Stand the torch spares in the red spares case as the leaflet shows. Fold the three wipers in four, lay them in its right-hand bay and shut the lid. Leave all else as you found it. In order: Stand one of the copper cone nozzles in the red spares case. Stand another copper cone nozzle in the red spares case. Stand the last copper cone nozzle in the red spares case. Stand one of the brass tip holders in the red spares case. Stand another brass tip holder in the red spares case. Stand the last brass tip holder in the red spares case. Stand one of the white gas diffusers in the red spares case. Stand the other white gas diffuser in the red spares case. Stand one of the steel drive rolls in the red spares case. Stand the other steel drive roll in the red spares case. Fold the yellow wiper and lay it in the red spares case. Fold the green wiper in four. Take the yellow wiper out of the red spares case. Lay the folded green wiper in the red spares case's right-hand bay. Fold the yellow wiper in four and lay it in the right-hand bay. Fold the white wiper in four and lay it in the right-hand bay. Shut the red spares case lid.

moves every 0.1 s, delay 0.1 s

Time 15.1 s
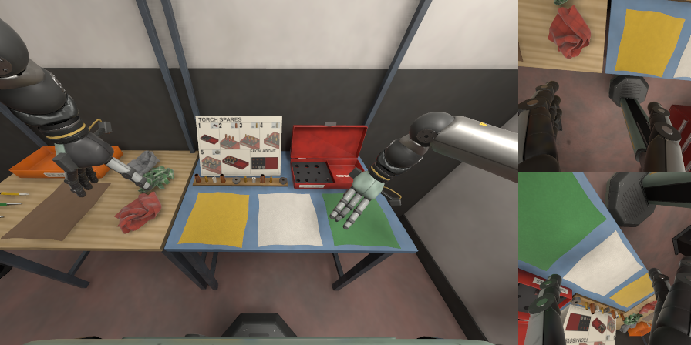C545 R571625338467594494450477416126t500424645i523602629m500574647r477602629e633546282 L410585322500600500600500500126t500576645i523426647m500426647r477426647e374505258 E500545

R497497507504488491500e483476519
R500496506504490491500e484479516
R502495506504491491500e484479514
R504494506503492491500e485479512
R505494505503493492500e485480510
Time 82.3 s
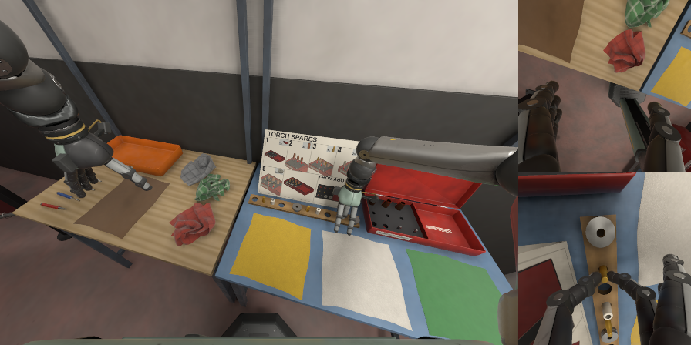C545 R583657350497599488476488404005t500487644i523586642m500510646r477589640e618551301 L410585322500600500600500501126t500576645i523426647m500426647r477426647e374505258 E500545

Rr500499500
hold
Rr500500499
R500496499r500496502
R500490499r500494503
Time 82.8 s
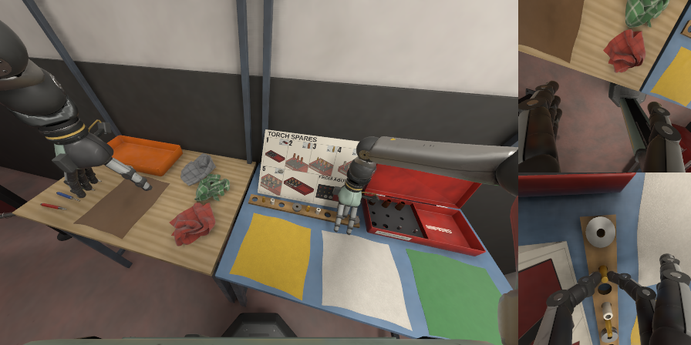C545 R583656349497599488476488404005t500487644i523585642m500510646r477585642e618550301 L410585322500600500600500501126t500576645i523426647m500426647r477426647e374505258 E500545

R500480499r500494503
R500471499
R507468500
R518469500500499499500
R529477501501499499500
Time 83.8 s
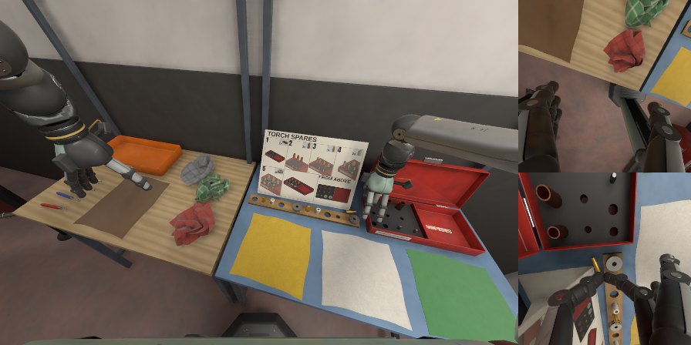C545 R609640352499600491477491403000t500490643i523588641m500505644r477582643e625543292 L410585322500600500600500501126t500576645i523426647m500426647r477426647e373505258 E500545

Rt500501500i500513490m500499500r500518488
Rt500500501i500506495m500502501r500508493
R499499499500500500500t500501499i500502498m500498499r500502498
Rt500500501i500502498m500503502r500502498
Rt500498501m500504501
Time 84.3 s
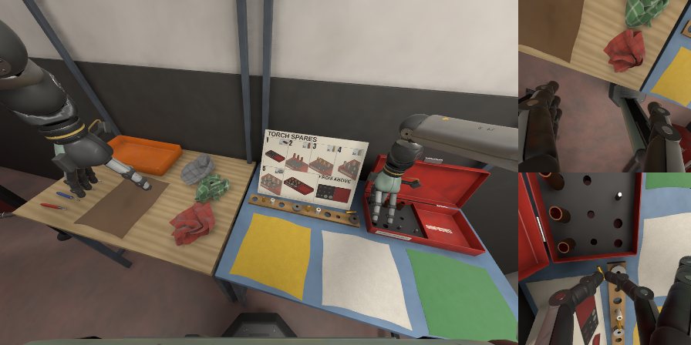C545 R611639352499600491477491403000t500489644i523602630m500507645r477601630e626542291 L410584322500600500600500501126t500576645i523426647m500426647r477426647e374505258 E500545

R500499499500501500500t500494501m500507501
R499499499500503500500t500491500m500510500
R498500499501505499500t500489500m500511500
R497500499501507499500t500488500m500512500
R497500500501508499500t500487500m500512500
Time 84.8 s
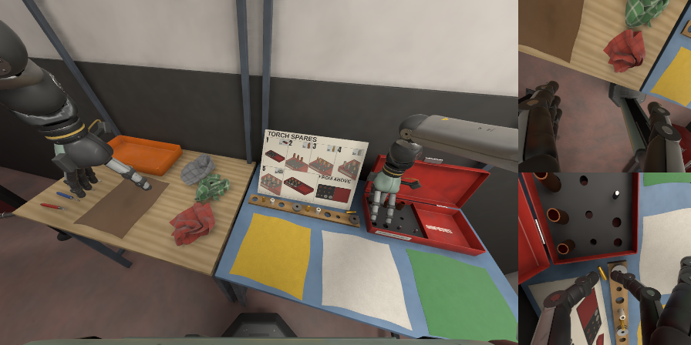C545 R610640352499600491469492405023t500479645i523603629m500520646r477602629e626543291 L410584322500600500600500501126t500576645i523426647m500426647r477426647e374505258 E500545

R497501500500509499500t500487500m500512500
R496501500500511499500t500489500m500510500
R496501501501513499500m500507500
R496501501501514499500
R495501500501515499500
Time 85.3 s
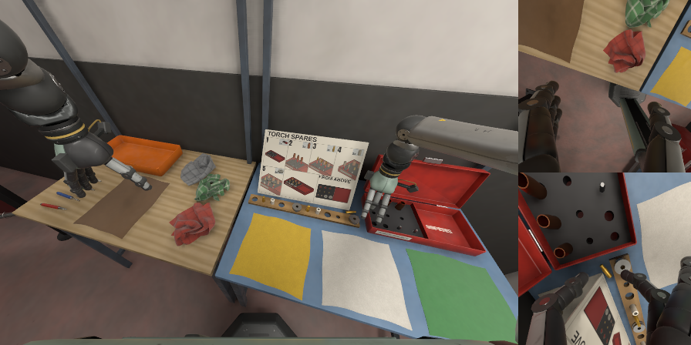C545 R609641353499600492449493414049t500466645i523603629m500533646r477602629e626544292 L410584322500600500600500501126t500576645i523426647m500426647r477426647e374505258 E500545

R495501500501515498500
R495501500501515498500
R495500501501515499500
R495501501501515499500
R495501501501515499500
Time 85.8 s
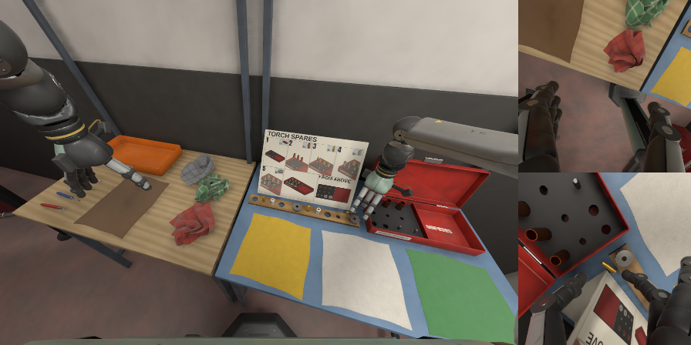C545 R606642354500600494426496432050t500465645i523603629m500533646r477602629e626546292 L410584322500600500600500501126t500576645i523426647m500426647r477426647e374505258 E500545

R495501500501515498500
R495501500501515498500e497496503
R495501501502515499500e495494505
R496501501501515499500e496496504
R496502499501515499500
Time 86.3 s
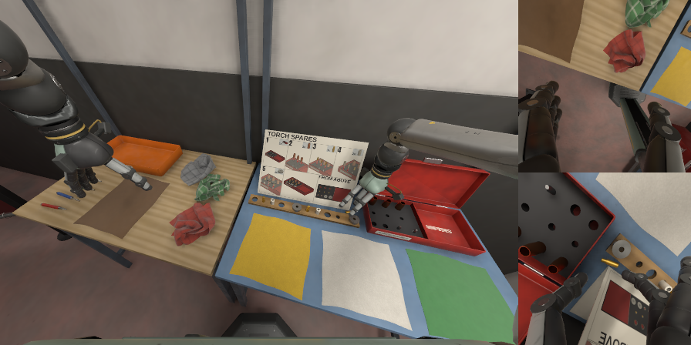C545 R604643355501600495410499457050t500465645i523603629m500533646r477602629e624545294 L410585322500600500600500501126t500576645i523426647m500426647r477426647e374505258 E500545

R496501500501515499500
R497501500501515498500
R497502500501515498500
R496502500501515499500
R497502500501515499500
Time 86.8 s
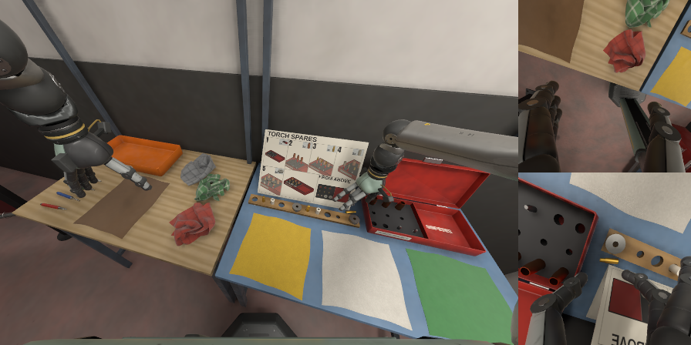C545 R602644356503600496401502484050t500465645i523603629m500533646r477602629e624546294 L410584322500600500600500501126t500576645i523426647m500426647r477426647e374505258 E500545

R497502500501515498500
R496507500501510499500
R495513501500504500500
R496515501500501500500
R498514500
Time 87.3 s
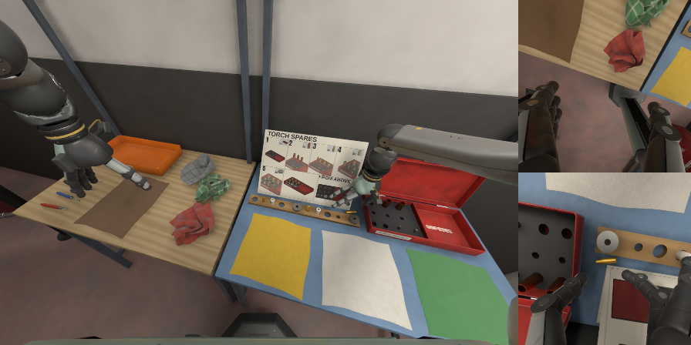C545 R599650357504600496400504500050t500465645i523603629m500533646r477602629e622550296 L410584322500600500600500501126t500576645i523426647m500426647r477426647e374505258 E500545

R500512499
R500509498
R500505499
R500501499
hold
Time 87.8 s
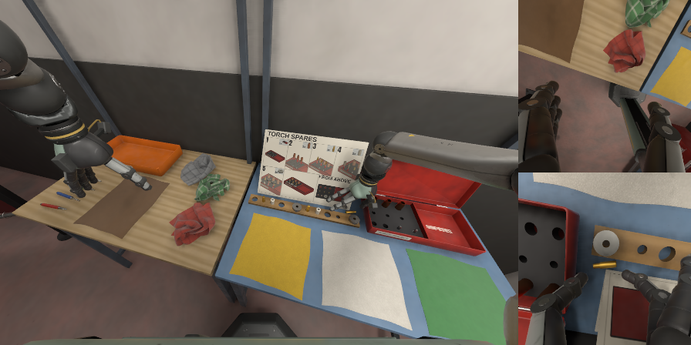C545 R599654357504600497400504500050t500465645i523603629m500533646r477602629e622552297 L410584322500600500600500501126t500576645i523426647m500426647r477426647e374505258 E500545

hold
R500500499
R499502498
R499504497
R499504498500500499500
R500504498
R500504498
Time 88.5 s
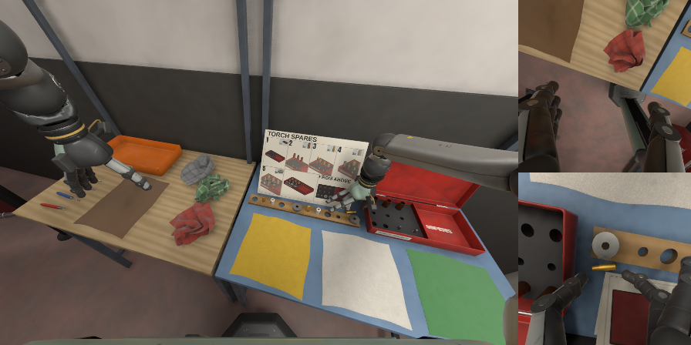C545 R599656356504600496400504499050t500465645i523603629m500533646r477602629e621553297 L410584322500600500600500501126t500576645i523426647m500426647r477426647e374505258 E500545

R500504499
R500504499
R500504499
R500505499e497501504
R500505499e496500504
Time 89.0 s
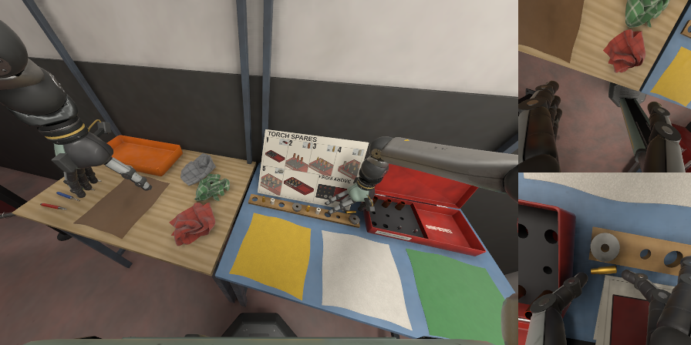C545 R599659356504600496400504500050t500465645i523603629m500533646r477602629e621554298 L410584322500600500600500501126t500576645i523426647m500426647r477426647e374505258 E500545

R500504499
R500504499
R500504499
R500503499
hold
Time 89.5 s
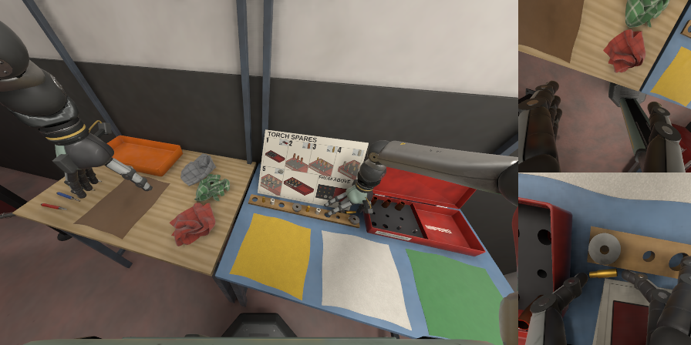C545 R599662356504600496400504500050t500465645i523603629m500533646r477602629e620555298 L410585322500600500600500501126t500576645i523426647m500426647r477426647e373506258 E500545

hold
hold
R500500499500499500500
R500500499500499501500
R500500499500499502500
R500500499501499502500
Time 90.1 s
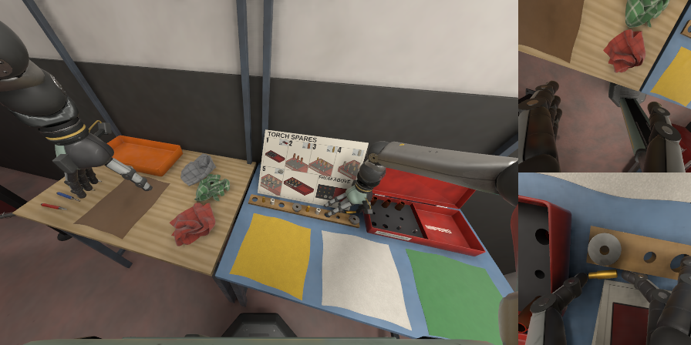C545 R599662356503600496400503498050t500465645i523603629m500533646r477602629e621555298 L410585322500600500600500501126t500576645i523426647m500426647r477426647e374506258 E500545

hold
R499500498
R499501498
hold
R500499499
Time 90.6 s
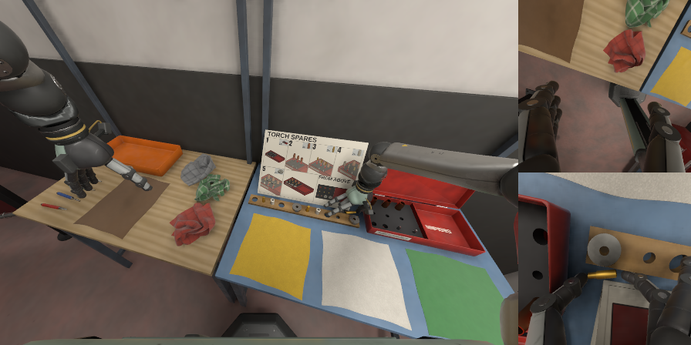C545 R599663356502600497400502498050t500465645i523603629m500532646r477602629e621556298 L410585322500600500600500501126t500576645i523426647m500426647r477426647e373506258 E500545

Rm500502501
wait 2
Rm500502501
hold
Rt500502500m500500501
R500500498t500505500m500495500
hold
R501500498t500505500m500494500
Rt500502500m500498500
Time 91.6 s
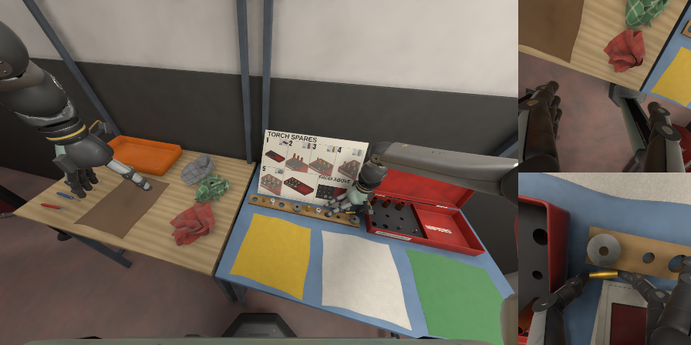C545 R599663356502600497400502498043t500469645i523603629m500529647r477602629e622556297 L410585322500600500600500501126t500576645i523426647m500426647r477426647e374506258 E500545

Rt500504499i500499501m500493498r500499501
Rt500508498i500495504m500487497r500496504
Rt500511497i500494505m500482495r500494505
R500499499500499500500i500494505r500494505
Rt500512497i500494505r500494505
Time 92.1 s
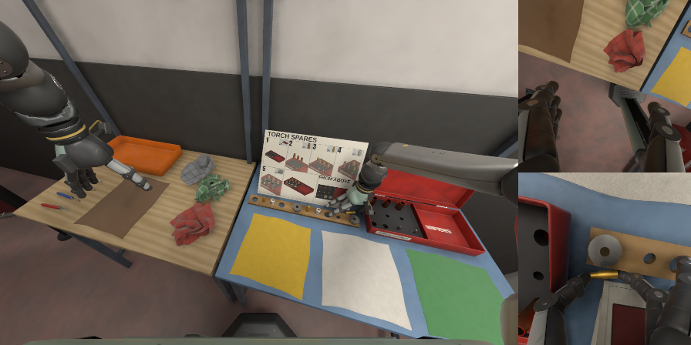C545 R599663356502600497400502497039t500470645i523598633m500527646r477597634e622556297 L410585322500600500600500501126t500576645i523426647m500426647r477426647e373506258 E500545

Ri500494505r500494505
Ri500493505r500493505
Ri500493504
hold
Ri500493504r500496503
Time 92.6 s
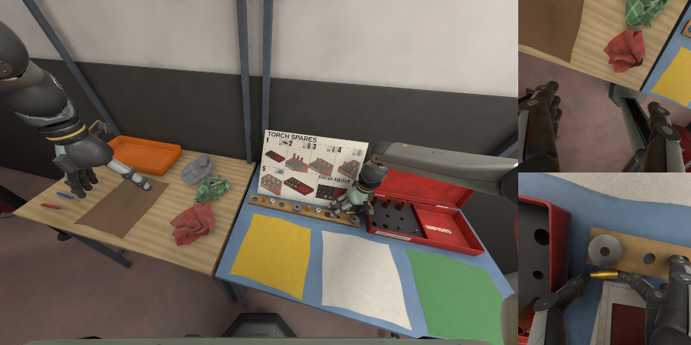C545 R599662356502600497400502497038t500471645i523591638m500527646r477589640e622555297 L410585322500600500600500501126t500576645i523426647m500426647r477426647e374506258 E500545

Rt500508498i500493504m500489497r500495503
hold
Rt500509498i500493504m500487497r500499500
R500498499t500510498m500485496r500499500
R500496499t500511497i500493504m500484495r500498501
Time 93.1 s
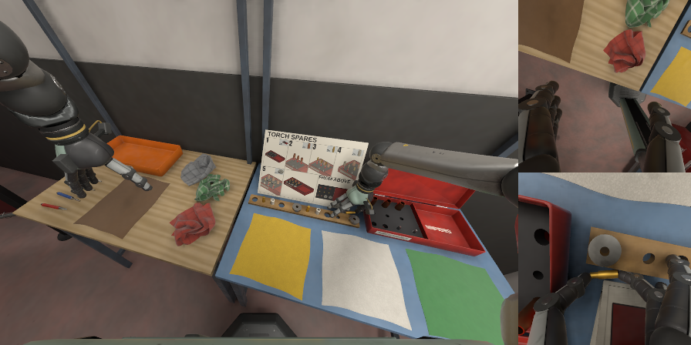C545 R599662356501600497400501497039t500471645i523588639m500527646r477585642e622555297 L410585322500600500600500501126t500576645i523426647m500426647r477426647e374506258 E500545

R500493499t500510498i500493504m500486497r500496502
R500491499t500508498i500494503m500489497r500496502
R500490499t500506499i500494503m500491498
R500490499t500505499i500497502m500493498
R500492499i500501500r500501499
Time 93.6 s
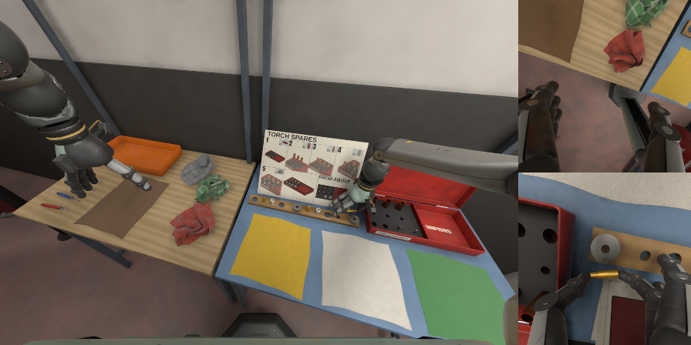C545 R599658356502600497400502497039t500470645i523580644m500527646r477581644e622553296 L410585322500600500600500501126t500576645i523426647m500426647r477426647e373506258 E500545

R500493499i500503499r500502499
Rt500506499i500502499m500490498
Rt500507498i500499500m500489497r500499500
R500499499t500509498i500497501m500487497r500497501
Rt500510498m500486497
Rt500511497i500498501m500483495r500498501
R500495499t500509498i500498501m500486497r500498501
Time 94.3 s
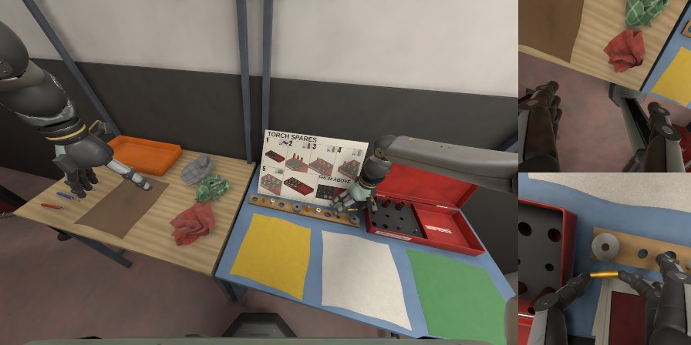C545 R599656356502600497400502497039t500471645i523580644m500527646r477580644e623553296 L410585322500600500600500501126t500576645i523426647m500426647r477426647e373506258 E500545

R500491498t500506499m500491498
R499487497t500497502i500518489m500508503r500518489
R498484497t500495502i500519489r500519489
R498488497i500518489r500517489
Ri500510492r500511492
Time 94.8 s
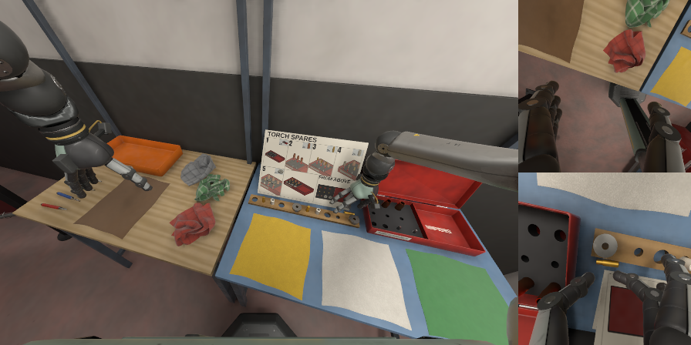C545 R599651355502600497400502497031t500474645i523594636m500524646r477594636e624550295 L410585322500600500600500501126t500576645i523426647m500426647r477426647e373506258 E500545

Ri500507494r500507494
hold
R500500499500501500500t500497500m500503500
R499501499501503501500t500493500m500507500r500503498
R499503499502506502500t500492500m500508500
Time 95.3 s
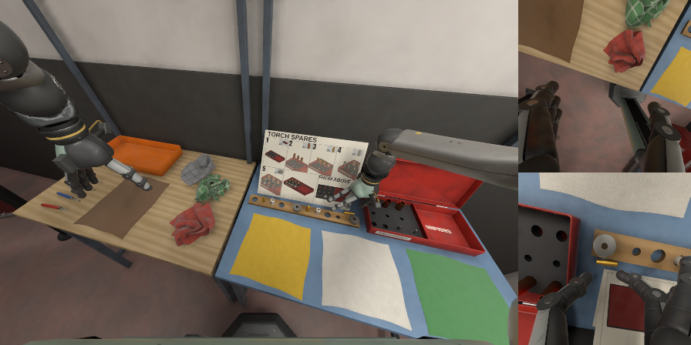C545 R598651355502600497400502498036t500472645i523602629m500526647r477600632e624551294 L410585322500600500600500501126t500576645i523426647m500426647r477426647e373506258 E500545

R499505498502509503500r500503497
R498506498502510503500r500501499
R498506499502510503500
R498506499501507503500
R499507499
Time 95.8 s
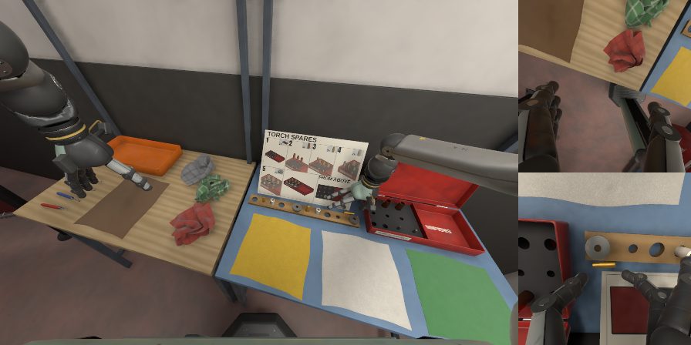C545 R597654355496600501401496515050t500466645i523602629m500533647r477603629e626553292 L410585322500600500600500501126t500576645i523426647m500426647r477426647e373506258 E500545

R500507499
R500507499
R500505499
R500503499
R500502499
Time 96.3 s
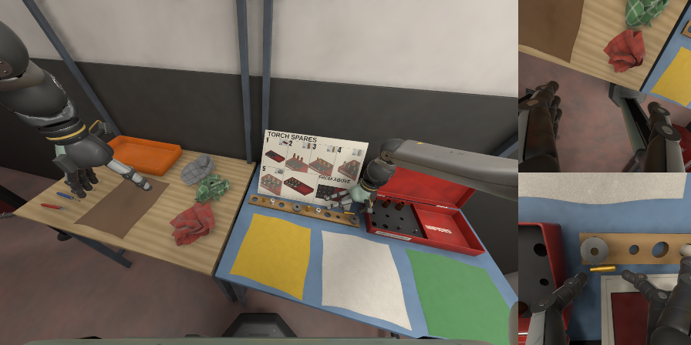C545 R597658355495600500401495516050t500465645i523602629m500533647r477603629e626555292 L410585322500600500600500501126t500576645i523426647m500426647r477426647e373506258 E500545

hold
hold
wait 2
R500501499
R500502499
R500503499
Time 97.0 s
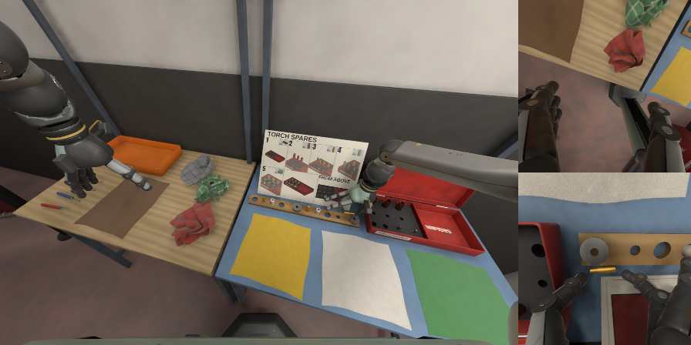C545 R597659355495600501401495516050t500465645i523602629m500533647r477603629e626556293 L410585322500600500600500501126t500576645i523426647m500426647r477426647e373506258 E500545

R500502499
R500502499
R500502499
R500502499
R500502499
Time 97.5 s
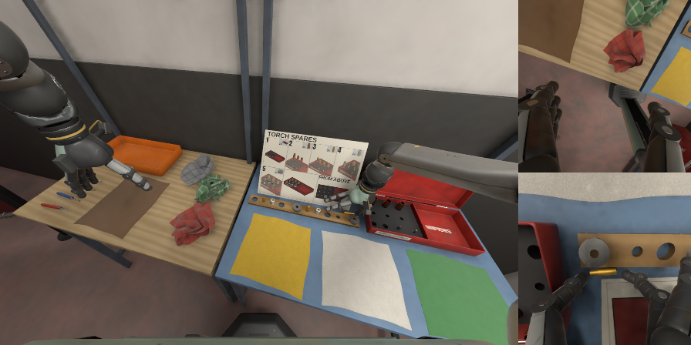C545 R597661355495600501401495516050t500465645i523602629m500533647r477603629e626557293 L410585322500600500600500501126t500576645i523426647m500426647r477426647e373506258 E500545

R500503498
R500503498
R500502499
R499502499
R499502499
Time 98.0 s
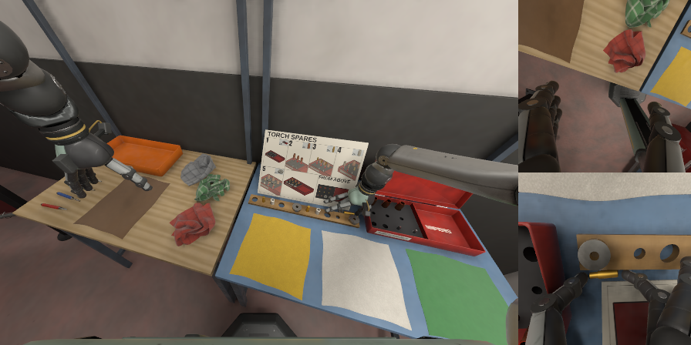C545 R597662355495600501401495516050t500465645i523602629m500533647r477603629e625557293 L410585322500600500600500501126t500576645i523426647m500426647r477426647e373506258 E500545

R500502499
R500499499
hold
hold
hold
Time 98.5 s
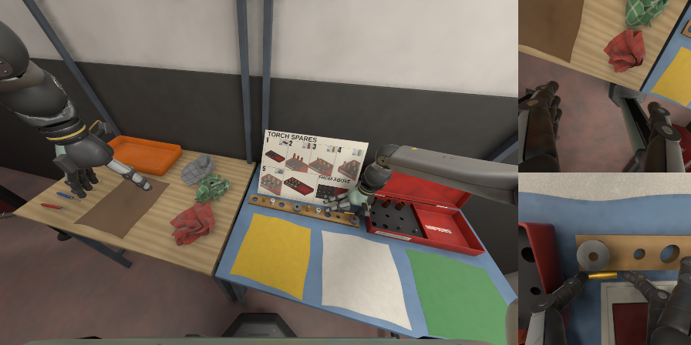C545 R597662355496600500401496516050t500465645i523602629m500533647r477603629e625557293 L410585322500600500600500501126t500576645i523426647m500426647r477426647e373506258 E500545

hold
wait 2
R500500499500501500500
hold
R500501498
hold
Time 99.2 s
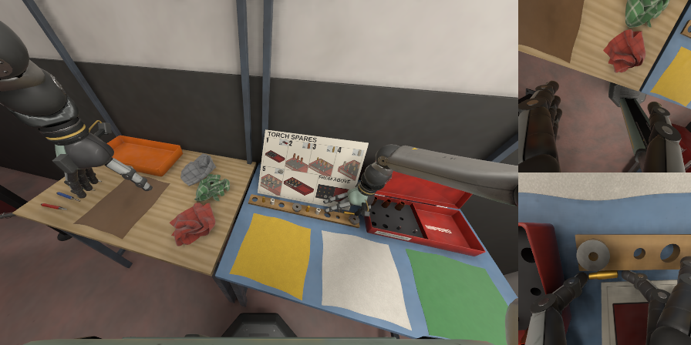C545 R597663355496600501401496517050t500465645i523602629m500533647r477603629e625558293 L410585322500600500600500501126t500576645i523426647m500426647r477426647e374506258 E500545

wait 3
Rt500499500
hold
hold
Rt500503500m500496500
Rt500505500m500495500
Rm500495500
Rt500505500m500494500
R499500499t500505500m500494500
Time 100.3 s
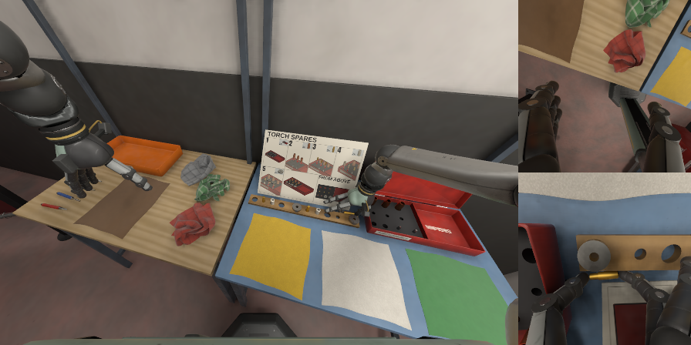C545 R598663355496600501401496517043t500468645i523602629m500529647r477603629e625558293 L410585322500600500600500501126t500576645i523426647m500426647r477426647e373506258 E500545

Rt500505500
Rt500502500m500496499
Rt500505499i500497503m500492497r500496503
Rt500509498i500494505m500487496r500494505
Rm500487496r500494505
Rt500510498i500494505m500487497r500494505
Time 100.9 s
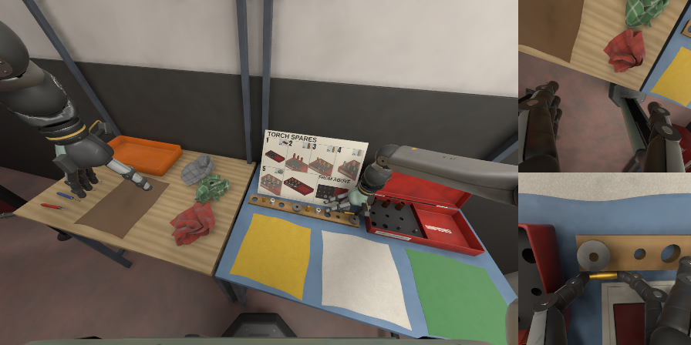C545 R597663355496600500401496517039t500469645i523599632m500526646r477599632e625558293 L410585322500600500600500501126t500576645i523426647m500426647r477426647e374506258 E500545

Ri500494505r500494505
Ri500493505r500493505
Ri500493505r500493504
Ri500493504r500493504
Ri500493504r500493504
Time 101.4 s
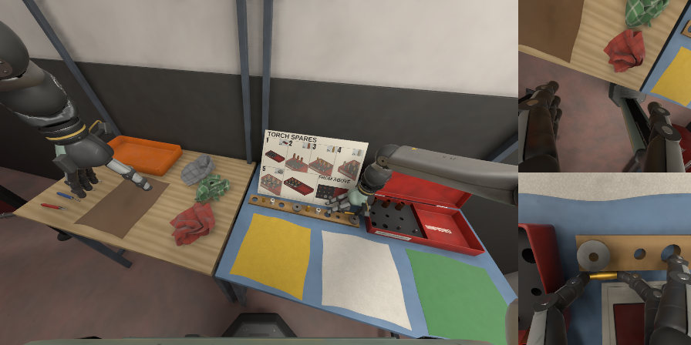C545 R597663355496600500401496516039t500469645i523590639m500526647r477590638e625558293 L410585322500600500600500501126t500576645i523426647m500426647r477426647e373506258 E500545

Rr500493504
R500500499i500494503r500493504
Ri500495503r500493504
Ri500495502r500493504
hold
